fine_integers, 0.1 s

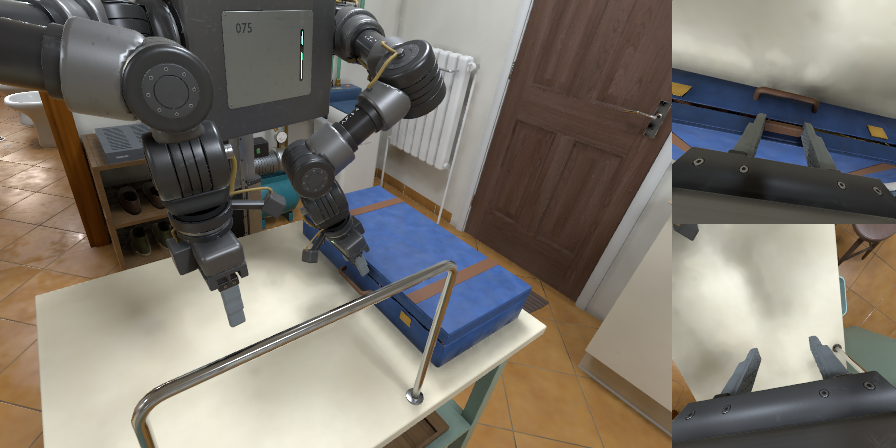R 428 -319 242, 2 11 -99, 98 -21 0, 68. L 375 35 85, 10 45 -89, -98 21 0, 50. Base. Camera 787 -514 624, -55 63 -54, 72 69 7
42791,-31868,24169,-23851,-19307,-1316,6796,37463,3500,8536,-17205,21276,4225,4998,0,0,0

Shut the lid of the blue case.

42807,-31866,24147,-23850,-19306,-1305,6796,37473,3475,7923,-17196,21242,4184,4490,-3,0,2
